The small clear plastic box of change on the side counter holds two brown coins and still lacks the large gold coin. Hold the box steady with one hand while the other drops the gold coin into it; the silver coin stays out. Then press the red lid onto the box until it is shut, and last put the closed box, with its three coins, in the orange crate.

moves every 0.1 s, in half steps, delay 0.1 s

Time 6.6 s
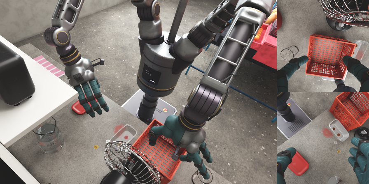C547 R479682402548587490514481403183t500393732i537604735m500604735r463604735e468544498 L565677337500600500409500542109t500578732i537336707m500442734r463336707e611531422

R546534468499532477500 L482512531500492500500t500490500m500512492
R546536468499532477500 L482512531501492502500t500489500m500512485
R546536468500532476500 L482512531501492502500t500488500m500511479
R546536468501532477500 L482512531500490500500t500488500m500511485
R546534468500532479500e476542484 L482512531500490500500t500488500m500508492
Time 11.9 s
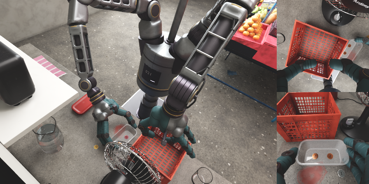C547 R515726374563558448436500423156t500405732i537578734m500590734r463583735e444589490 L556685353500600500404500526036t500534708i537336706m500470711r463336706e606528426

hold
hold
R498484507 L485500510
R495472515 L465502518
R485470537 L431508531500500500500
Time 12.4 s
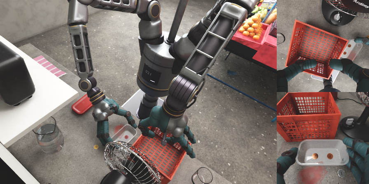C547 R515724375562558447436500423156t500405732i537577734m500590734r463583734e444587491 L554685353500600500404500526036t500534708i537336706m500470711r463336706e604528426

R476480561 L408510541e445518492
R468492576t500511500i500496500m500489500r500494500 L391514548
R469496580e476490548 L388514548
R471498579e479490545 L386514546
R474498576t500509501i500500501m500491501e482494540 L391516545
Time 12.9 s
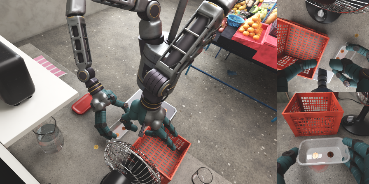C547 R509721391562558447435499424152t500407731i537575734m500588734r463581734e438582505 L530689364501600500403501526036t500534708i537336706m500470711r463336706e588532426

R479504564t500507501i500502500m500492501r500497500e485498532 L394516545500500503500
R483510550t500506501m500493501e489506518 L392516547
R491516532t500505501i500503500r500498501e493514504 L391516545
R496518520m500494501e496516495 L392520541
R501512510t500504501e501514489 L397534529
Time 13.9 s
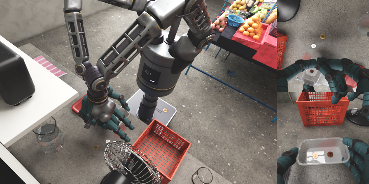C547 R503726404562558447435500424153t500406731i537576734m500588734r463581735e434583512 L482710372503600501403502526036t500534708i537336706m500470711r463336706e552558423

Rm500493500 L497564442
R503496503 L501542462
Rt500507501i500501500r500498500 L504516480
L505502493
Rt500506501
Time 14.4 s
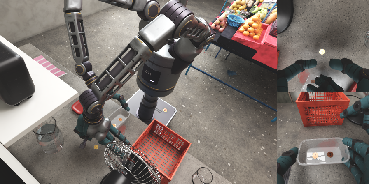C547 R503726404562558447436500423153t500406731i537576735m500588734r463581735e434583513 L480723362501600501403500526036t500534708i537336706m500470711r463336706e550568417

R503498500
hold
hold
Rm500494501 L504496499
R503496500 L506496498
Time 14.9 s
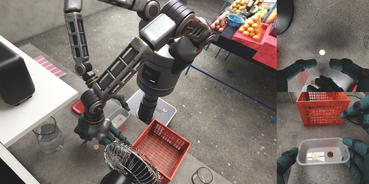C547 R504726404563558448436500423153t500406731i537576735m500588734r463581734e434583512 L480723361500600500403500526036t500534708i537336706m500470711r463336706e551568417

hold
Rm500493501
Rt500507501
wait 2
L503510500
L503528500
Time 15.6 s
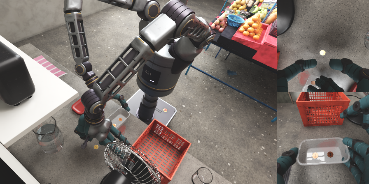C547 R504726404563558447436500423153t500406731i537576735m500588734r463581734e434583512 L480723361500600500403500526036t500534708i537336706m500470711r463336706e551568417

L504552499
L506564498e489552481
L507558499e491548481
L503540500
L501524502
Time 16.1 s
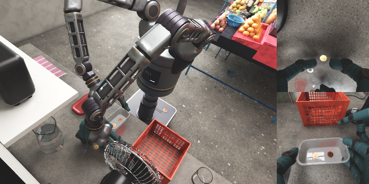C547 R504726404563558447436500424153t500406731i537576735m500588734r463581734e434583512 L481737360501600501403500526036t500534708i537336707m500470711r463336706e548578414

L504520502
L504512502
hold
hold
R502498499 Lt500495500m500504500
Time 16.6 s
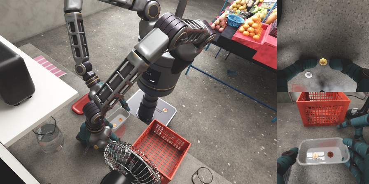C547 R504726404563558447436500423153t500406731i537576735m500588734r463581734e434583512 L481740361500600500403500526036t500534708i537336706m500470710r463336706e547579414

hold
Lm500504500
Lt500497501m500504501
Lm500504501
Lt500497500m500504500
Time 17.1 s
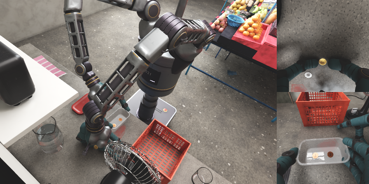C547 R504726404563558448436500423153t500406731i537576735m500588734r463581734e434584512 L480740361500600500403500526025t500529708i537336706m500475710r463336706e548579414

Lt500496500m500505500
Lt500496500m500505500
Lt500496500
Lt500496500m500504500
Lt500496500m500504500
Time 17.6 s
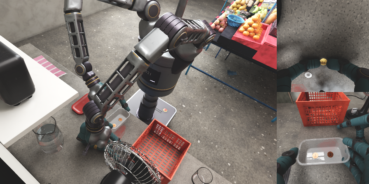C547 R504726404563558448436500423153t500406731i537576735m500588734r463581734e434584512 L480740361500600500403500526016t500525708i537336706m500481710r463336706e548579414

Lt500500499i500502501m500502499r500502501
Lt500499499i500510508m500504498r500510508
Li500510508r500510508
L504496502t500497499i500510508m500504498r500510508
L504486502i500510508r500510508
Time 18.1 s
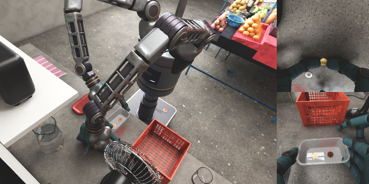C547 R504726404563558448436500423153t500406731i537576735m500588734r463581734e434584512 L481740360501600500403501526016t500525708i537344713m500482710r463344713e547579414

L501478502i500510507r500510507
L501474502i500511507r500511507
L501472502i500511507r500511507
L503466500i500510506r500510506
L501470502i500509505r500509505
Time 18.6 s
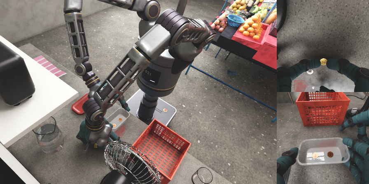C547 R504726404563558448436500423153t500406731i537576735m500588734r463581734e434583512 L481734360500600500403500526015t500525708i537361724m500481710r463360724e549575415

Li500508504m500504499r500508505
hold
hold
hold
hold
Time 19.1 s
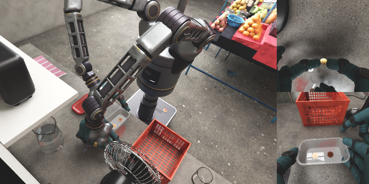C547 R504726404563558448436500423153t500406731i537577735m500588734r463581734e434583512 L481732361500600500403500526015t500525708i537368728m500481711r463368729e549574415

hold
L504496502
hold
L503496503
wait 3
L505490503500506503500
L508484506500512503500
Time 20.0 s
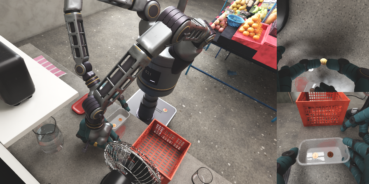C547 R504726404563558448436500423153t500406731i537577735m500588734r463581734e434583512 L481732361500600500403500526015t500525708i537368728m500481711r463368729e550573415

L512472508500522506500
L515464511502530509500
L519458513502534511500
L520458514504536510500
L519456515504538510500
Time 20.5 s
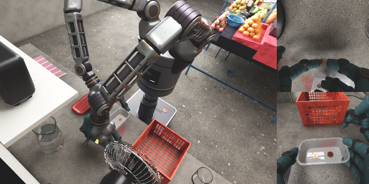C547 R504726404563558448436500423153t500406731i537577735m500588734r463581734e434584512 L483725363493600501413494548015t500525708i537368728m500481711r463368729e560564413

L519456513504536510500e563486472
L518458514504536510500
L519460513504536510500m500505497
L518460514504536510500
L520462517506536510500
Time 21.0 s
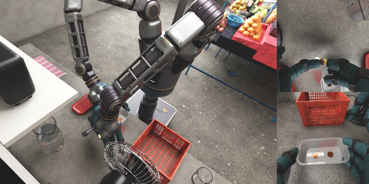C547 R504726404563558448436500423153t500406731i537577735m500588734r463581734e434583512 L487715367485599505434486574015t500525708i537368728m500481711r463368729e576557408

L519466518506536510500
L521472521505536509500
L526474533505534509500
L535476549504528507500
L546488571504520507500
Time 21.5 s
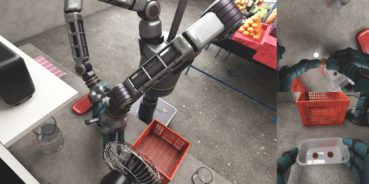C547 R504726404563558448436500423153t500406731i537577735m500588734r463581734e434583512 L492708373480597513463480591015t500525708i537368728m500481710r463368729e590554405

L556504592504516505500e545478503
L557522602503512503500e535482504
L550532597503508500500e520488504
L534542582
L521548561
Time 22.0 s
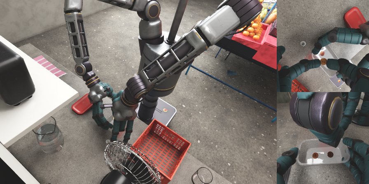C547 R504726404563558448436500423153t500406731i537577735m500588734r463581734e434584512 L505712396478596515474479594015t500525708i537368728m500481710r463368729e597547408

L511544533
L506536513t500498499m500504498
L504518502t500499500m500501500
Lt500501500m500499500
Lt500502500m500498500
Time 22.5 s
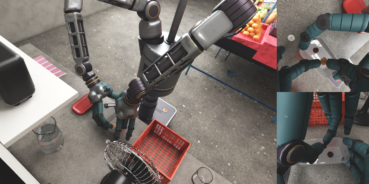C547 R504726404563558448436500423153t500406731i537577735m500588734r463581734e434583512 L507721401478596517474478594015t500525708i537368728m500481711r463368729e594550406

Lt500503500m500497500
L501498502t500505500i500485492m500493500r500485491
Lt500503500i500477486r500478486
Lt500501500i500476484r500479486
Li500484488r500483487
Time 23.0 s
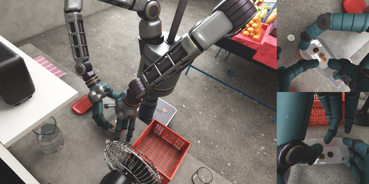C547 R504726404563558448436500423153t500406731i537577735m500588734r463581734e434584512 L507721401479596517474478594027t500529708i537350718m500475711r463351719e594550406

Li500490492r500489491
Lr500493494
Li500497497r500496497
hold
hold
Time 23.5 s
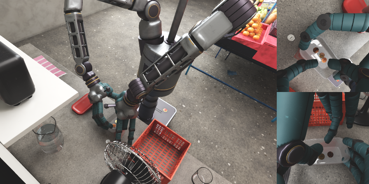C547 R504726404563558448436500423153t500406731i537577735m500588734r463581734e434584512 L507721401479596517474478594027t500529708i537337707m500474711r463336707e594550406

Rt500504501m500496500r500499500 L503494500
Rt500499500m500500501r500500501 L503490500
Ri500501500m500501500r500501500 L501488502
Rt500498500i500502500m500501500r500502500 L503486503
Rt500498500i500503500m500502500r500503500 L503484503
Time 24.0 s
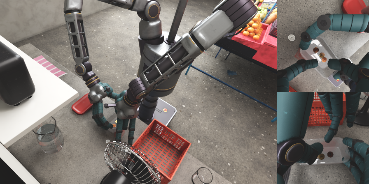C547 R504726404563558448436500423156t500405731i537577735m500589735r463582735e434584512 L507720401479596517474478594027t500529708i537336707m500474711r463336707e594549407

Rt500497500i500504500m500503500r500503500 L501482502
Rt500494500i500513500m500509500r500511500 L501480502
Rt500491500i500520500m500514500r500515500 L501480502
Rt500491501i500520500m500516500r500518500 L501478502
R500496503t500491500i500514499m500509499 L500478503
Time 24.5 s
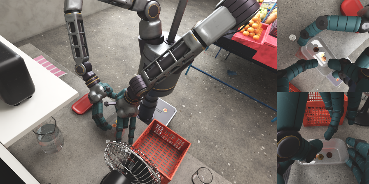C547 R504726404563558447436500423177t500397732i537595735m500602735r463596735e434584512 L507716401479596517474478594027t500529708i537336707m500474711r463336707e596547409

R492488509t500495500m500501500 L497470503499494498500
R477476520t500499500i500503500m500497500 L495466504498486494500
R457458535t500501500 L491468508496476490500
R439444548m500498500 L485478510495470486500
R428438558504500505500 L481484511493468483500
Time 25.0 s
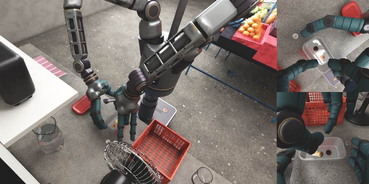C547 R497720409562558447435500424185t500392732i537605735m500605734r463605735e435575519 L506710402481597513461480590027t500529708i537336706m500474711r463336707e591540417

R424438559507498508500 L477486510493468483500
R424438559509498511500 L479486510491468484500e426486549
R424440559512496511500 L481486509491468484500
R425440557512496511500 L481486509491468484500
R430444553509496511500 L481486509492472485500
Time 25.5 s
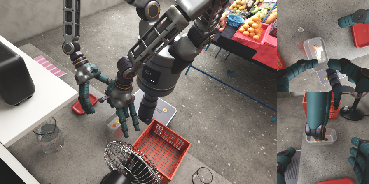C547 R478706424557565451435500424184t500392732i537605735m500605735r463605735e444553528 L501707404493600504434492575027t500529708i537336706m500474711r463336707e574535430

R446456542508498509500 L485490508495478488500
R466470527507498505500 L493492504496486493500
R486484512 L498496501497494497500
hold
R504498499501498502500
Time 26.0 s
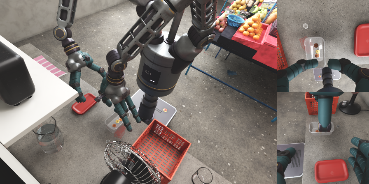C547 R467698432555570454436500423184t500392732i537605735m500605735r463605735e449546532 L498705405500600500424500565027t500529708i537336706m500474711r463336707e567535435

hold
hold
Lt500503504i500502502m500496504r500502502
Lt500522517i500513511m500478517r500511509
Lt500551526i500529520m500445526r500527519
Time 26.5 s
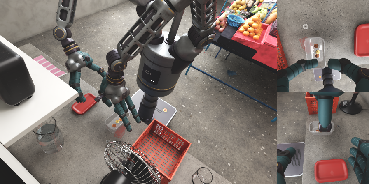C547 R467698432554571455436500423184t500392732i537605735m500605735r463605735e449546531 L498705405500600500424500565032t500531711i537338708m500471714r463337708e567535435

Lt500571520i500534521m500425518r500537522
R504496502 L504496502t500563507i500530516m500436504
Lt500542498i500520509r500521509
Lt500521496
R503496500 Lr500506502
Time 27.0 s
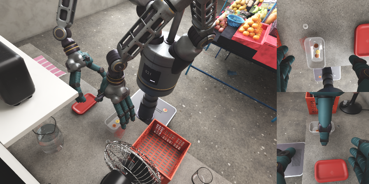C547 R467698432555571455436500423184t500392732i537605735m500605735r463605735e449546531 L498705405500600500424500565201t500614734i537380734m500385735r463380733e567535435

Lt500504499
Lt500499499i500502500m500501500r500502500
R495494507 L498498504t500491499i500507500m500507500r500507500
R483492514501500502500 L492498507t500489500i500512500m500512500r500512500
R458486531504500505500 L478500514500498500500t500490500i500512500m500511500r500512500
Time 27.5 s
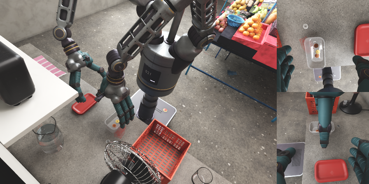C547 R466698433554571455436500423184t500392732i537605735m500605735r463605735e449545532 L497705405500600500424500565195t500612732i537388735m500389735r463389735e566535435

R438480544505500506500 L463502522502498499500t500492500i500511500m500511500r500511500
R420474554505500509500 L450504531502498499500t500494500i500511500m500511500r500511500
R415474558506498510500 L441506536502498499500t500494500i500511500m500511500r500511500
R415474561508498509500e509488508 L438506538502496499500t500494500i500511500m500511500r500511500
R414474559508498509500 L437504537t500493499i500511500m500511500r500511500
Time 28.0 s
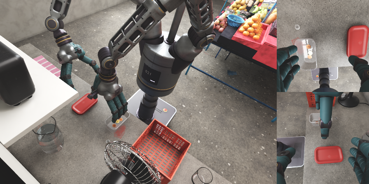C547 R448693445550576458437499423184t500392732i537605735m500605735r463605735e452541538 L485707412501600502423500563165t500601733i537408735m500408735r463408735e556540439

R414474559508498509500 L438504536501496502500t500492499i500511500m500511500r500511500
R414474559509498511500 L435506538501496502500t500491500i500512500m500511500r500512500e454532508
R414474559509498511500 L435506538t500490500i500512500m500511500r500512500
R414474559508498509500 L435506538501498502500t500490500i500511500m500511500r500511500
R415474561508498509500 L437504537503496500500t500490500i500505500m500505500r500505500
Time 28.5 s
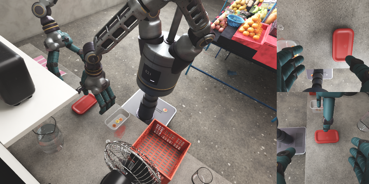C547 R426688461544582464438499422184t500392732i537605735m500605735r463605735e453539542 L468709422503600503421501561135t500588732i537426735m500425735r463426735e544547443

R415474561508498509500 L437506537t500489500i500504500m500504500r500503500
R418474558508498509500 L441504536501498502500t500489500i500502500
R420476557508500509500 L451504532501498502500t500500499i500501500m500501500
R435480547507500508500 L464502523t500498500i500503500m500503500r500503500
R455486531505500506500 L476500515t500498500i500501500m500501500r500501500
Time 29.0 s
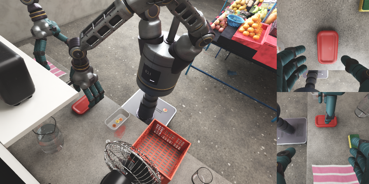C547 R404682477539587469438500421184t500392732i537605735m500605734r463605735e452540544 L453711431505600505419501558119t500578732i537431735m500430735r463431735e535554448

R481492514 L491498508t500495500
R495494504 L498496501500498503500t500495500i500499500
Lt500499500i500501500m500501500
Lt500499500i500499500m500499500
Lt500498500r500499500
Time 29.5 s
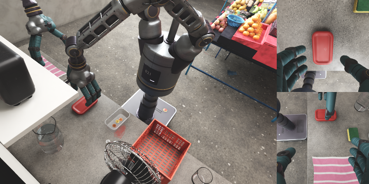C547 R399681480537588471438500421184t500392732i537605735m500605735r463605735e451540544 L451711432504600505418500558114t500573732i537432735m500432735r463432735e534554449

L504502502t500496500i500501500m500502500r500501500
R504496502 L504514502t500498500m500501500
L504534499i500501500
L503562497t500499500e476550484
L503578497t500496500i500502500m500502500r500502500
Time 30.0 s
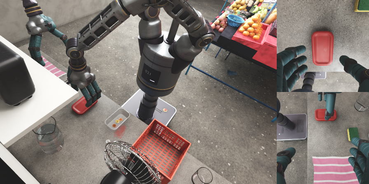C547 R399681480537588471438500421184t500392732i537605735m500605735r463605735e451540544 L451716432504600505418500558111t500571732i537432735m500432735r463432735e531559448

L506572500t500499500i500501500m500500499r500501500
L503552500m500501500
L504536502
L504526502
R503496500 L503512500
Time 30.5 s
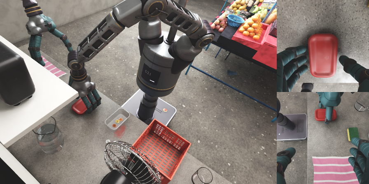C547 R399681480537588471438500421184t500392732i537605735m500605734r463605735e452540544 L451732432504600505418500558108t500570732i537433735m500433735r463433735e527567446

hold
hold
Lt500499500i500501500m500501500r500501500
Lt500493500i500507500m500507500r500507500
Lt500488500i500512500m500512500r500512500
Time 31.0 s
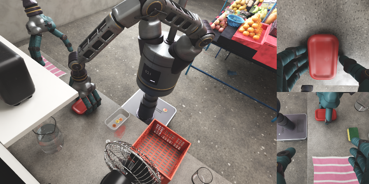C547 R399681480537588471438500421184t500392732i537605735m500605735r463605735e451540544 L451733432504600504418501557107t500569732i537434734m500434735r463434735e526567447

Lt500488500i500512501m500512500r500512500
L503500503t500495500i500512501m500505500r500512500
Lt500501500i500512501m500499500r500499500
Lt500498499i500500499m500501499r500501499
Lt500485498i500505499m500507499r500506499
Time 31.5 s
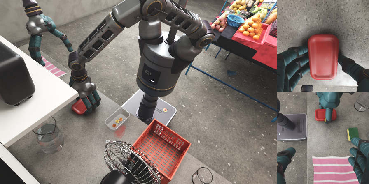C547 R399681480537588471438500421184t500392732i537605735m500605735r463605735e451540544 L451733431504600503418501557096t500565732i537441735m500441735r463442735e526567448

L503502503t500473495i500510498m500513498r500514498
Lt500468493i500516498m500517497r500517497
Lt500470494r500518497
L503488503t500470494i500517498m500518497
L503472503
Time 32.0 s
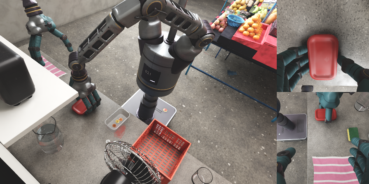C547 R399681480537588471438500421184t500392732i537605735m500605735r463605735e451540544 L451733431504600503418501557091t500561731i537441734m500441734r463442735e527567447

L513442497i500516498
L528418489
L557422477500502500500e552442481
L586448465500502500500
L608474456500502500500
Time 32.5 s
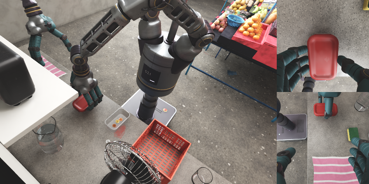C547 R399681480538588471438500421184t500392732i537605735m500605734r463605735e451540544 L458719429503600503419500558091t500561731i537441734m500442734r463442734e538553445

L612480452498502501500
L611480453
L609480455499502498500
L609480455497502497500e561470473
L611480453497502497500e564472473
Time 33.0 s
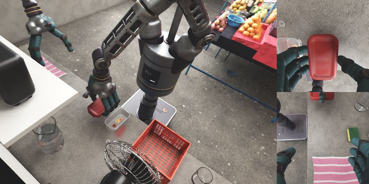C547 R399681480538588471438500421184t500392732i537605735m500605735r463605735e451541544 L485714417500600502420499560091t500561731i537441734m500442734r463442734e556540438

L609480455499502498500e562472477
L605482456499502498500e558476481
L579496468e535490482
L544516483
L514520495
